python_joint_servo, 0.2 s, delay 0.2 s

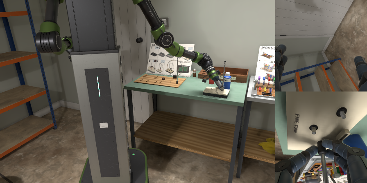R joints 72 21 46 -52 -65 -31, 154 -788 791, 1 -56 -83, 99 -8 6, 9, tips 0 -14 144, 12 10 145, -12 13 147. L joints 1 -50 137 1 -67 -2, 316 222 991, 87 0 -50, -50 0 -87, 126, tips 0 75 145, 12 -74 147, -12 -74 147. Torso joints 746. Base. Camera -1258 -238 1367, 93 3 -37, 0 -100 -6
right.servo_j([1.262, 0.367, 0.797, -0.915, -1.136, -0.549])
right.gripper.move(0.009)
right.move_thumb(0.000, -0.014, 0.144)
right.move_index(0.012, 0.010, 0.145)
right.move_middle(-0.012, 0.013, 0.147)
left.servo_j([0.024, -0.871, 2.395, 0.010, -1.176, -0.027])
left.gripper.move(0.126)
left.move_thumb(0.000, 0.075, 0.145)
left.move_index(0.012, -0.074, 0.147)
left.move_middle(-0.012, -0.074, 0.147)
torso.move(0.746)
base.move(0.000, 0.000, 0.000)

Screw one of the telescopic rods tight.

right.servo_j([1.261, 0.370, 0.786, -0.924, -1.133, -0.537])
right.gripper.move(0.028)
right.move_thumb(0.000, -0.021, 0.145)
right.move_index(0.012, 0.025, 0.147)
right.move_middle(-0.012, 0.023, 0.147)
left.servo_j([0.022, -0.870, 2.395, 0.009, -1.176, -0.025])
